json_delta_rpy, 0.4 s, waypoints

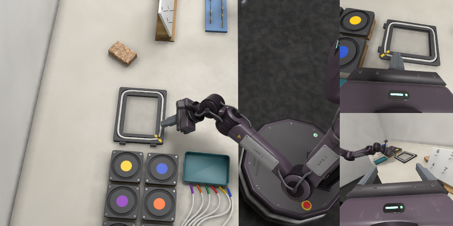R 506 -248 221, 30 94 -15, 93 -32 -17, 110. L 615 235 57, 70 19 -69, 25 -97 0, 0. Camera 477 867 1467, 8 -43 -90, -97 -26 3

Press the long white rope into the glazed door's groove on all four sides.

{"right": {"position": {"x": -1.5, "y": -0.2, "z": 0.5}, "rotation": {"roll": -0.1, "pitch": -0.1, "yaw": 0.0}}, "left": {"position": {"x": -48.5, "y": -30.4, "z": 68.0}, "rotation": {"roll": 0.0, "pitch": -0.9, "yaw": -6.6}, "grip": 0.36}}
